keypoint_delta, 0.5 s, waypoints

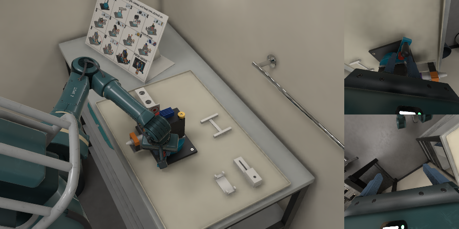R 50 768 201, 0 100 0, -6 0 100, 110. L -32 1012 793, 4 94 33, -99 0 12, 29. Base. Camera 1935, 0 72 69, 100 0 0

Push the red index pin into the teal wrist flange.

R500499500 L520420459500500502500500502 B500500500
